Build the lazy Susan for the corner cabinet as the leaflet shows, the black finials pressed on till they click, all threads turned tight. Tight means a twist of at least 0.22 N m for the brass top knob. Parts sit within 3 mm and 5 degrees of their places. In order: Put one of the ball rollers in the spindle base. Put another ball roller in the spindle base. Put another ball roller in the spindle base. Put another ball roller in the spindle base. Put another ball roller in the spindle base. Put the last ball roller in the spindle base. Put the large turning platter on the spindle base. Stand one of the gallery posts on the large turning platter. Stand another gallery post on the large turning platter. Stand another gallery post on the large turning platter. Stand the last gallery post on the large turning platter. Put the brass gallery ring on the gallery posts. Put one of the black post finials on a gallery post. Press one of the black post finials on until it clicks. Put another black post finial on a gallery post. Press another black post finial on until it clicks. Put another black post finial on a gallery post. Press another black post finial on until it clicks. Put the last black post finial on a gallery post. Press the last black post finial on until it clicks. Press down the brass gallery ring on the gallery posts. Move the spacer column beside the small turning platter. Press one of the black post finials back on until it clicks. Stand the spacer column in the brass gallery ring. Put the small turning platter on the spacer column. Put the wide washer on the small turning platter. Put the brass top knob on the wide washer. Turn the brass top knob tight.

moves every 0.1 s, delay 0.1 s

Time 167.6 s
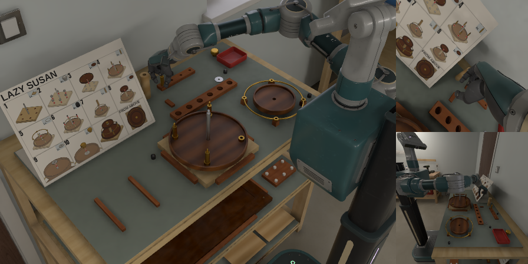C545 R466736543499600500415499553013t515527625i515567626m506543574r490540566l479539560e569678547

R498503550500500500500
R498507548
R498516542
R498522529501500500500
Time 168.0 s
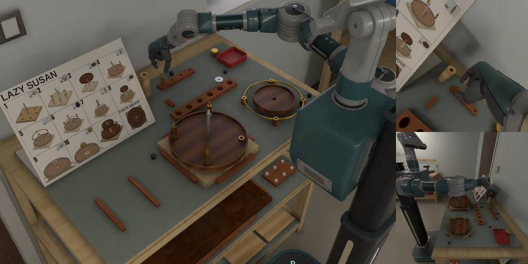C545 R464738565500600499415500553013t515527625i515567626m506543574r490540566l479539560e568683547

R499523513
R500517502
hold
hold
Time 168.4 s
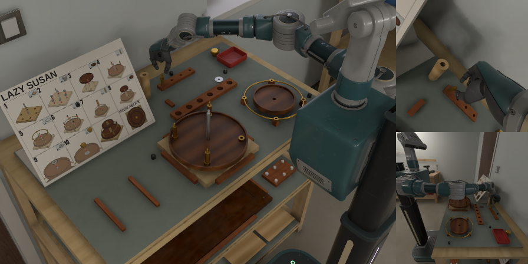C545 R463747573500600500415500553013t515527625i515567626m506543574r490540566l479539560e566689546

hold
hold
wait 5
R500509497
R500518496500500499500
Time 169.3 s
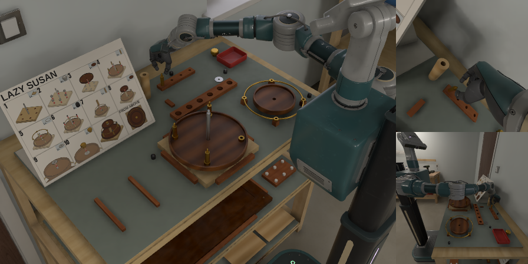C545 R463747573500600500415500553013t515527625i515567626m506543574r490540566l479539560e566689546

R501521496
R500517498
R501510499
hold
